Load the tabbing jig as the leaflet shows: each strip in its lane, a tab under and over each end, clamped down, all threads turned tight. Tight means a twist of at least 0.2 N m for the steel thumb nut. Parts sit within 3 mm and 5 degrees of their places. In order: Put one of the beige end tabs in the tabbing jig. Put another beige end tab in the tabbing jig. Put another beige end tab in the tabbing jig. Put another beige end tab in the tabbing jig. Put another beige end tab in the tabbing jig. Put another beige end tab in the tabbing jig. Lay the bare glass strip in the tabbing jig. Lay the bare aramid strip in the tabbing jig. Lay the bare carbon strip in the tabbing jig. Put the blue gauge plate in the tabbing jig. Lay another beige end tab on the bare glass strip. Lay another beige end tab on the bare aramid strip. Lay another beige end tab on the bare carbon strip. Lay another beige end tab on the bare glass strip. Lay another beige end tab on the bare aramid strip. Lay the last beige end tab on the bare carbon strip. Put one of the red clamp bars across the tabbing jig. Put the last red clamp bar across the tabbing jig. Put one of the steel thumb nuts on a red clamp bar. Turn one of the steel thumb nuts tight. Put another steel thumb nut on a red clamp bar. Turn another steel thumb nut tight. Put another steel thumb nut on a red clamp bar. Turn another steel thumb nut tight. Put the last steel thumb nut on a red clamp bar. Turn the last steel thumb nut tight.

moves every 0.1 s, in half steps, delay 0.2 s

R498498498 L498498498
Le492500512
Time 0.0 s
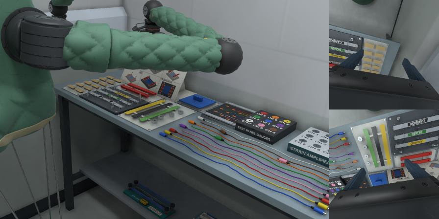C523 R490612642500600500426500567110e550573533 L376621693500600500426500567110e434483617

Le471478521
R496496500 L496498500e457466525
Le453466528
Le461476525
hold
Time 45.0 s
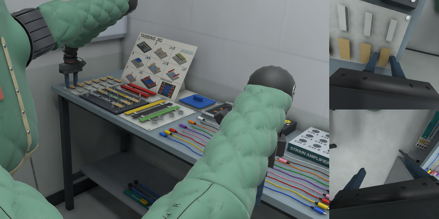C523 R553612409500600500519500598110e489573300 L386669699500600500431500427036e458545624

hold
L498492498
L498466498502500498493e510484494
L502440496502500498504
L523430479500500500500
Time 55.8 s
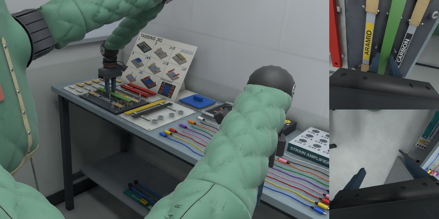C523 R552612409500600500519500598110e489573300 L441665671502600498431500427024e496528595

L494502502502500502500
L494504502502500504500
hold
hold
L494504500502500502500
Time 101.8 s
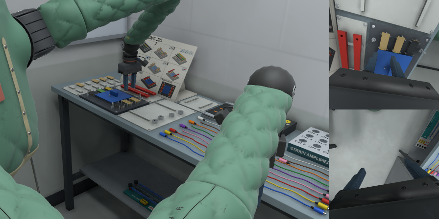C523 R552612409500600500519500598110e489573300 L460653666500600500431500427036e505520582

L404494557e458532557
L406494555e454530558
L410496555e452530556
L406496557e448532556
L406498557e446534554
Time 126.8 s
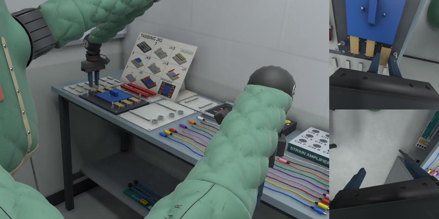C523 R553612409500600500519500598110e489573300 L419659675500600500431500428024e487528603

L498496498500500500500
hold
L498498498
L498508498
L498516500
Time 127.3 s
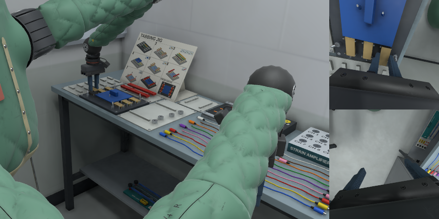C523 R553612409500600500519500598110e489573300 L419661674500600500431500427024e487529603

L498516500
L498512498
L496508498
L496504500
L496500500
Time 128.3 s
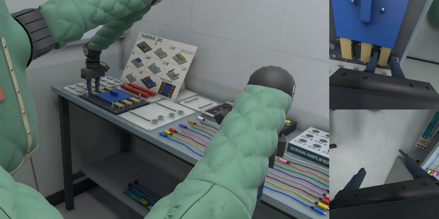C523 R553612409500600500519500598110e489573300 L419666675500600500431500427034e485531605

hold
L498468498
L502440500500500500505
L530434507
L561444518
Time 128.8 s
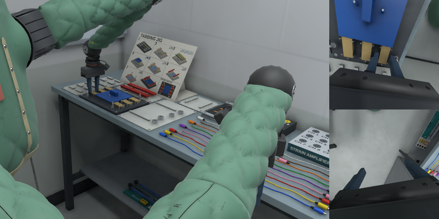C523 R552612409500600500519500598110e489573300 L419660675500600500431500427032e487529603

L587464525e539490463
L595484527
L597494529
L597496529
L601496529e529516475
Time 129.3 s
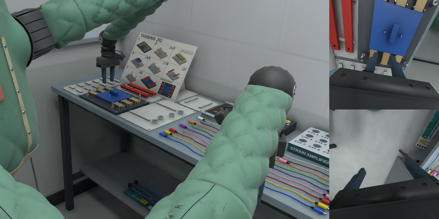C523 R553612409500600500519500598110e489573300 L442652682500600499431499427036e497527594

L595498525
L593504525
L579512521
L549524514
L520528507e500524506
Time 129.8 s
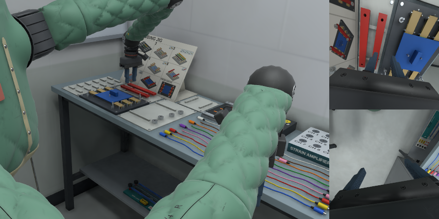C523 R553612409500600500519500598110e489573300 L468654689500600499431499427036e503532589

L502518500
hold
hold
hold
hold
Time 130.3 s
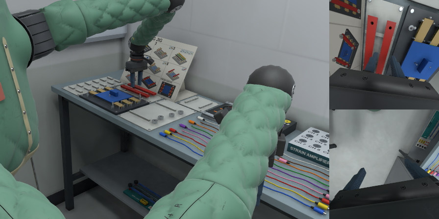C523 R552612409500600500519500598110e489573300 L471659690500600500431500427036e503534590

L498498500
hold
L496498500
hold
hold
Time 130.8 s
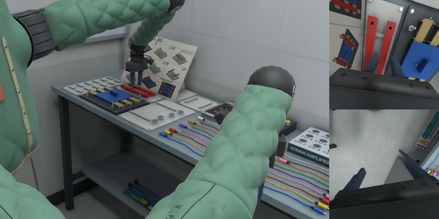C523 R553612409500600500519500598110e489573300 L471659690500600500431500427036e502534590

hold
L498512500
L496530502
L496532502
L496526500
L498514498
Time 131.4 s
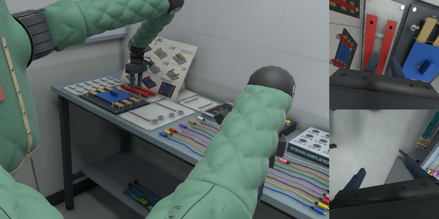C523 R553612409500600500519500598110e489573300 L471664691500600500431500427036e502538592

L496504498502500500479
hold
L498496498
hold
L498492500
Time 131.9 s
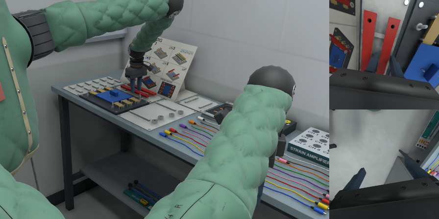C523 R553612409500600500519500598110e489573300 L471667691500600500431500427024e502539592

L498468498500494500500e504490494
L496442496500486500500e511480484
L493434484500468498500
L493442468500450500500
L492458452500440500500
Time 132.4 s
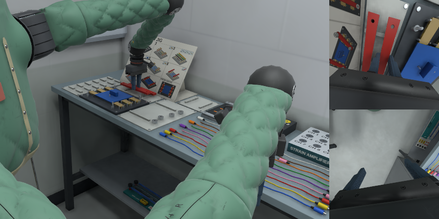C523 R553612409500600500519500598110e489573300 L470660690500600500437500422024e503534589

L492472444498440500500e533494457
L488482442498440500500e529496461
L486488440500440500500e531500459
L486492436500438500500e533500455
L488496436500440500500e529502459
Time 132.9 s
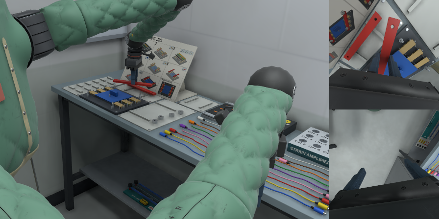C523 R553612409500600500519500598110e489573300 L468652677500600500489500401024e511530578

L488496436500440500500e529502457
L488498436498440500500e529504457
L488500436498440500500e525506461
L488506442500442500500e523506463
L491518458500452500500e517512475
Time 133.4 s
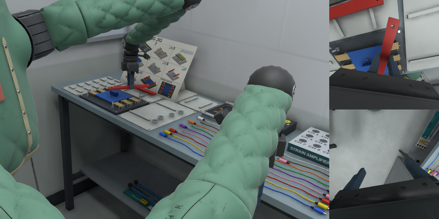C523 R553612409500600500519500598110e489573300 L466652659501600500546500411024e518528567

L493526476498464500500
L496518490498480500500
hold
hold
hold
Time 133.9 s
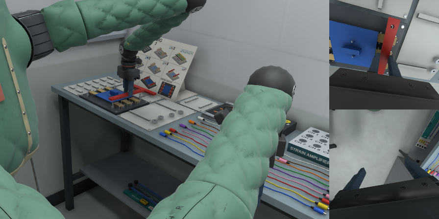C523 R553612409500600500519500598110e489573300 L464657652500600499573499431024e519530566

hold
hold
hold
L496494498
hold
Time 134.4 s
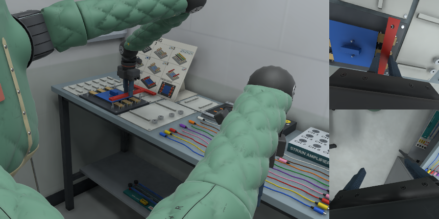C523 R553612409500600500519500598110e489573300 L465657652500600500572499431024e519530565

hold
hold
L498502498
L498510498
L498510498
L500508498
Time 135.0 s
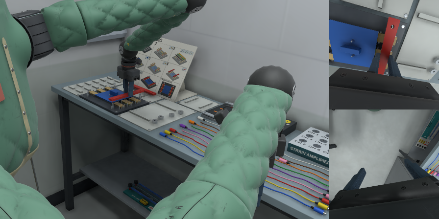C523 R553612409500600500519500598110e489573300 L464658652500600500572499431024e519531566

L500510498
L498512498
L498512498
L498512500
L498510500
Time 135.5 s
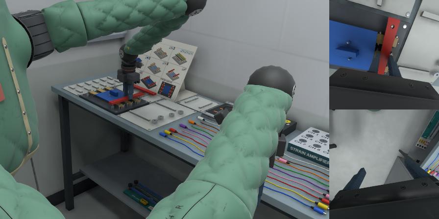C523 R553612409500600500519500598110e489573300 L464662651500600500572499431024e519533567

L498512500
L498514500
L498514500500500500500
hold
L498498498
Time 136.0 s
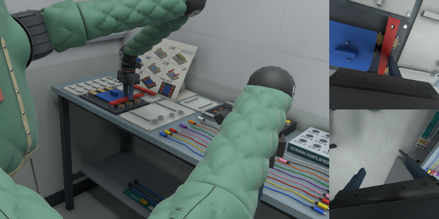C523 R553612409500600500519500598110e490573300 L465664652500600500573500431024e519535568

L498492496502500500510
L498492496502500500506
hold
hold
L498492500
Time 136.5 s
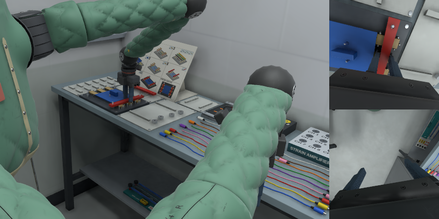C523 R552612409500600500519500598110e489573300 L464664651500600500573500431030e519535567

L498470500
L498448502500504498506e505476482
L503444516500524498500e500478492
L507456536500544500500e496494504
L512474552500554500500e494506512
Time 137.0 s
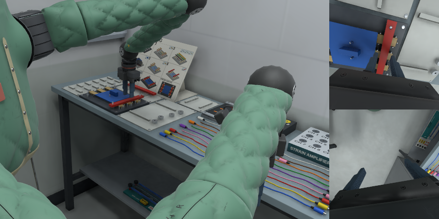C523 R553612409500600500519500598110e489573300 L465656653501600500567500426036e519530566

L516488560500554500500e487512526
L518494563500554500500
L516494564500556500500
L516494562502556500500
L516494562502556498500e481516533
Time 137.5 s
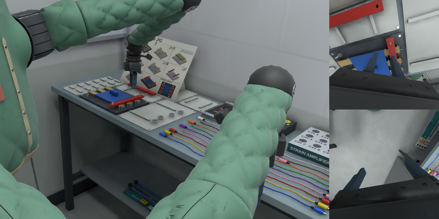C523 R553612409500600500519500598110e489573300 L470653670500600499521499402036e515531573

L516496562500556498500e477516537
L516496564500554500500e475518539
L516498564502554500500
L516500564502554498500
L516506562500556498500
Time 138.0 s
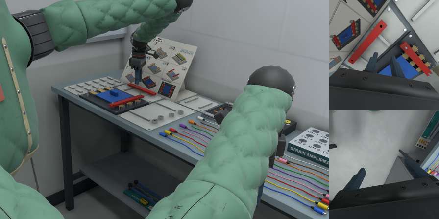C523 R552612409500600500519500598110e489573300 L475652687500600500469500405036e508534584

L516512556500554500500e471528539
L509522536502542500500
L503526516502528498500
L500516502502514498500
hold
